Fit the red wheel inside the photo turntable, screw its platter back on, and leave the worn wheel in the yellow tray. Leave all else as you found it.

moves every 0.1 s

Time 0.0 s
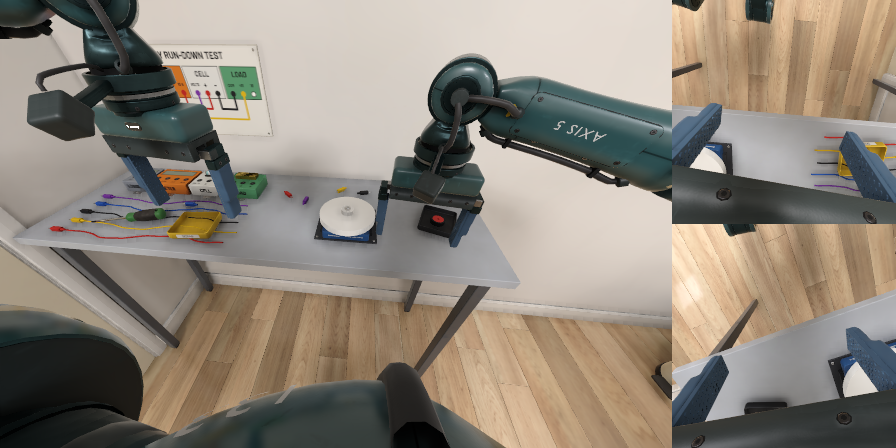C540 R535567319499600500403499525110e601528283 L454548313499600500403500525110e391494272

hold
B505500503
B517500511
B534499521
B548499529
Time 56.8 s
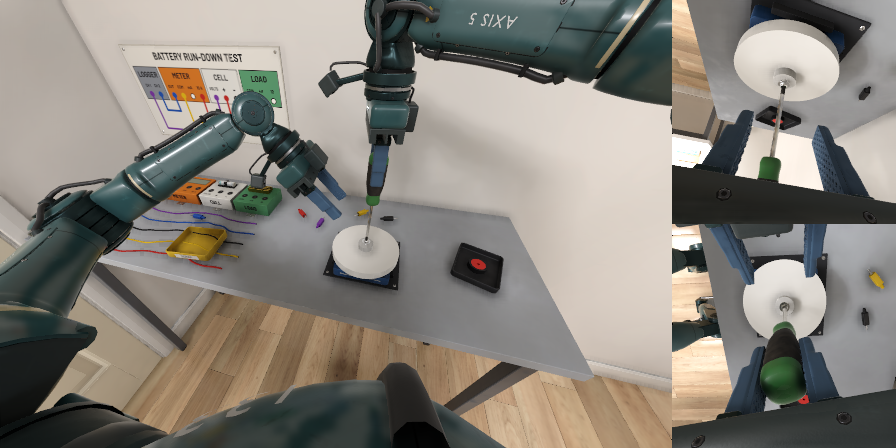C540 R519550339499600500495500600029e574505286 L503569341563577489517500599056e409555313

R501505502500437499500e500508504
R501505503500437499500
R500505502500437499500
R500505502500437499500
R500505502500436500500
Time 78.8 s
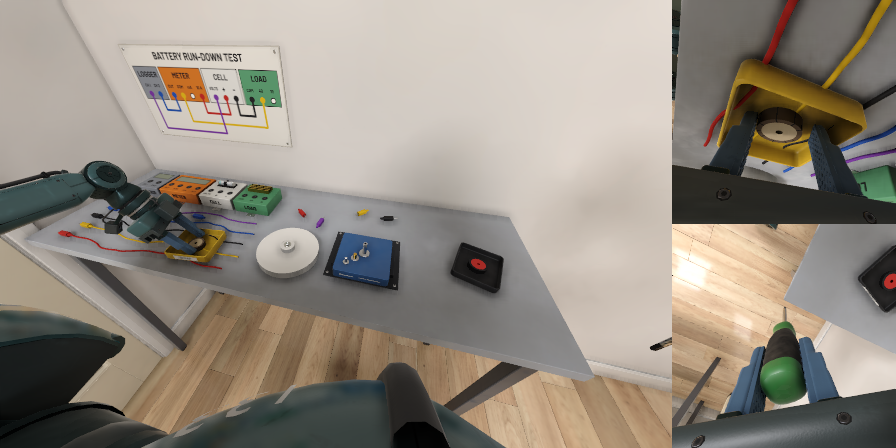C540 R605539278500600500459500591029e633519217 L413603349550587504492500600049e375544275

L500499500
L500491499
L502481500
L511469499
L522462498
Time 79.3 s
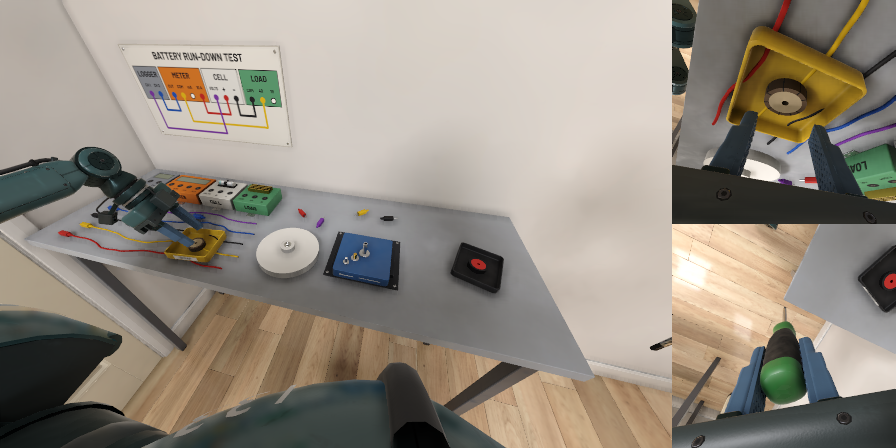C540 R605539278500600500459500591029e633519217 L416594349549587504492500600049e375543274

L539461496
L554466494500500499503
L564475493
L568483493500500499507
L569492493
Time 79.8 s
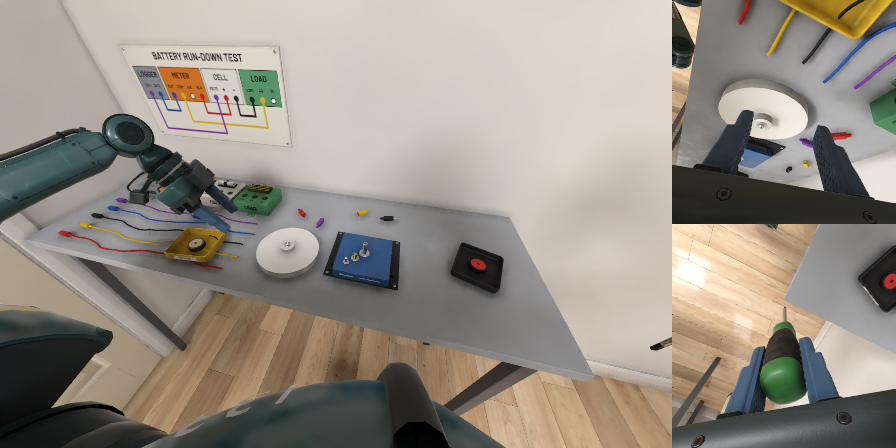C540 R605539278500600500459500591029e633519217 L445581346549587504492500600056e378545281

L569497492
L570499491e523510536
L569500492e527510537
L569499492
L570500492499500499503
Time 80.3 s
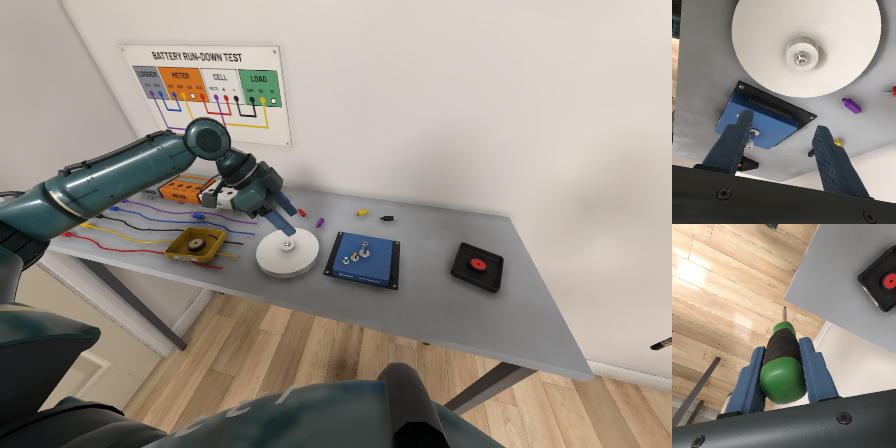C540 R605539278500600500459500591029e633519217 L481581342549587504492500600056e391551300

L570500491
L569500492
L569500491
L569500492e556500529
L568500492500500499500e558498524
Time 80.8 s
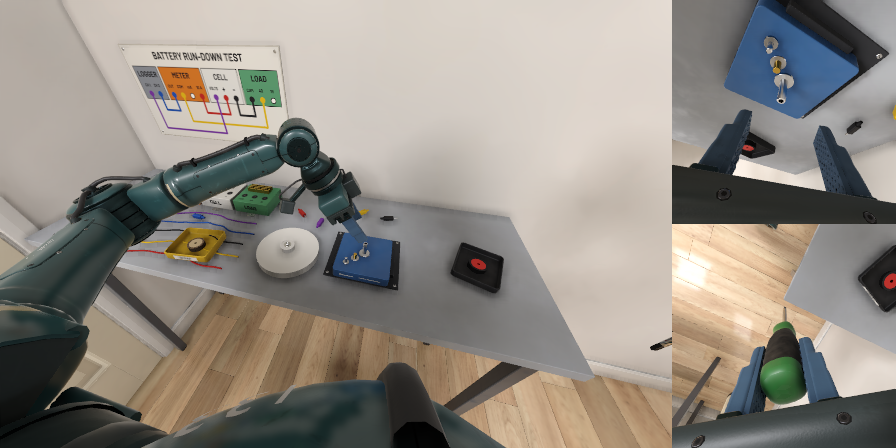C540 R605539278500600500459500591029e633519217 L517581338549587504492500600059e418554318

L568500492e560498519
L569500491e562498514
L568500492e565495509
L567502492e563496503
L567504492e563495498
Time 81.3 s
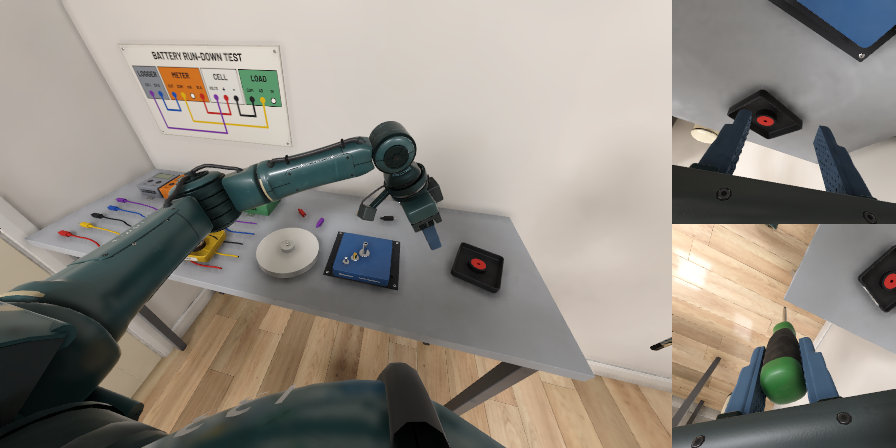C540 R605539278500600500459500591029e633519217 L553582334549587504492500600059e451552324

L563510493
L559517494500500500500
L550524495
L542527496
L530523498
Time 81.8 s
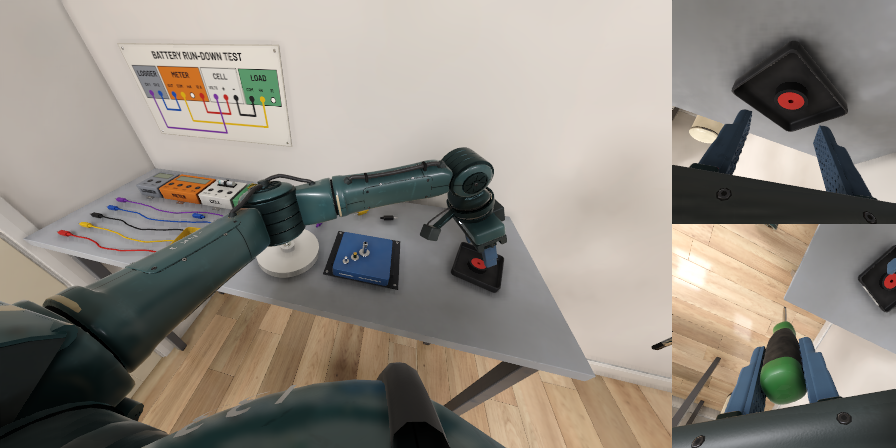C540 R605538278500600500459500591029e633518217 L579591331549587504492500600059e478553318

L519517500
L508509501
L502503501
hold
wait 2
L501505505500500500495
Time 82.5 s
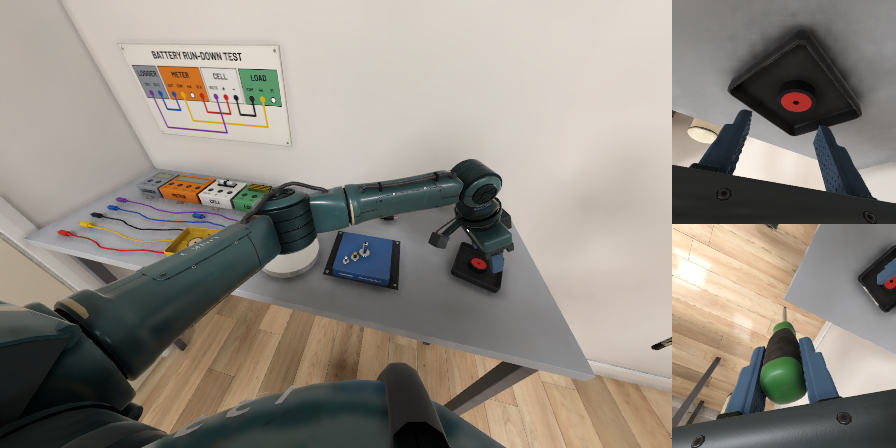C540 R605538278500600500459500591029e633518217 L583595331549587504492500600059e483555315

L502511508500500500493
L502517507
L501519504
L500518502
L500515501
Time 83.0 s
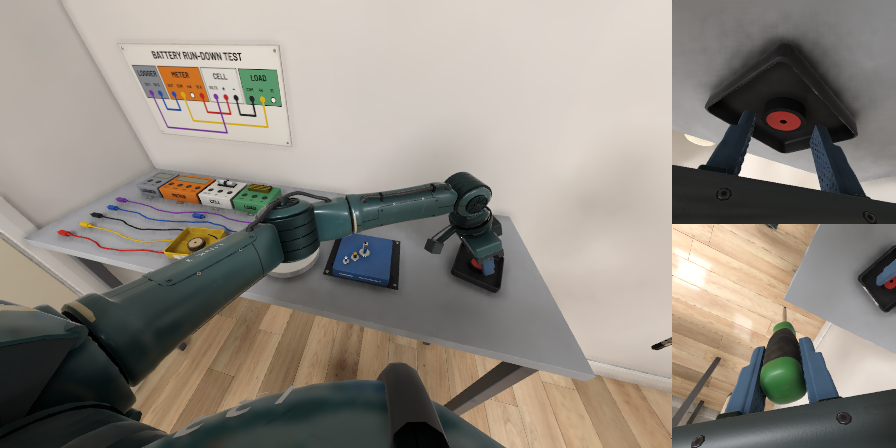C540 R605538278500600500459500591029e633518217 L584602333549587504492500600052e485559314

L500509500
hold
hold
L500502500500500500460
L500502500500500500460
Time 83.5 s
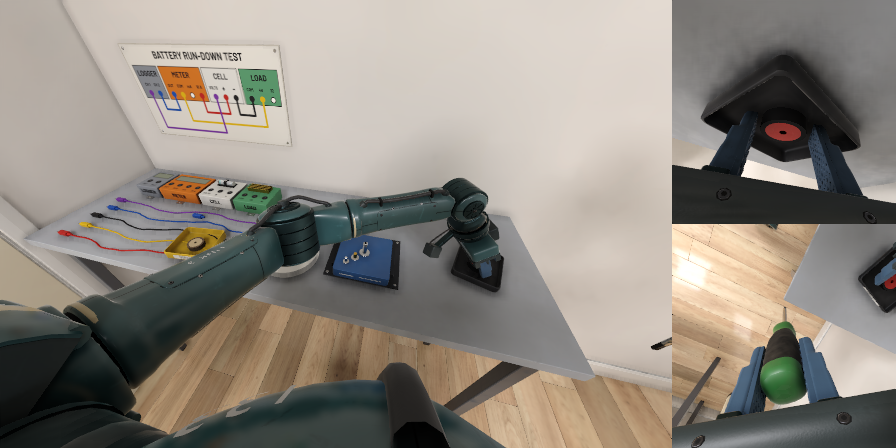C540 R605538278500600500459500591029e633518217 L584604333550587504492500600044e485560313

L499502500500500500460
L499502501500500500460
hold
hold
L499493501
L498482501e499487504
